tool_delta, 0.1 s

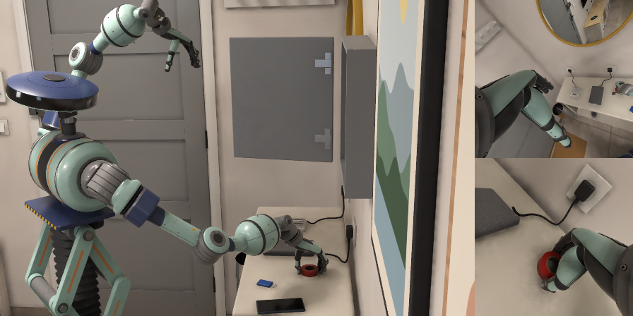R 215 1005 1917, 0 100 2, 98 -1 22, 55, tips 15 11 125, 21 81 126, 4 81 125, -12 79 122. L -195 299 2040, 0 100 0, -79 0 -62, 96, tips 15 12 123, 21 -106 124, 4 -106 125, -13 -107 122. Camera 1019, -1 29 96, 100 4 0

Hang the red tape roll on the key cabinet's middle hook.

R500500501500500500481t502530494i500484498m500494499r500500500 L500500500
